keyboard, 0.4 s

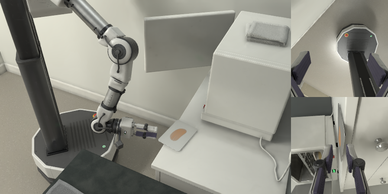R 15 826 794, 98 12 -15, -12 99 2, 24. L -151 556 1681, 0 100 0, 30 0 -95, 96. Camera 1642, -1 63 78, 100 2 0

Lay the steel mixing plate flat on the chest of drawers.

R> d37 r10 w4 i1 j6
